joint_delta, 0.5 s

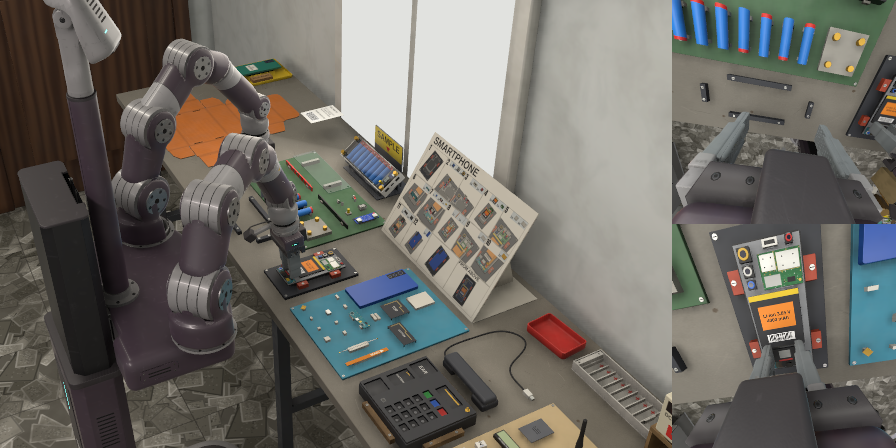R joints -44 27 45 73 -8 31 49, 384 101 30, 10 0 -100, 1 -100 0, 31. L joints 25 18 23 99 0 40 -25, 407 349 134, 0 0 -100, 0 -100 0, 94. Torso joints 680. Base. Camera -308 -1447 1354, 38 72 -58, 89 -46 0

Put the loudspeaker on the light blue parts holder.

R499491498505503507498469 L500498500501500499500500 B500500500
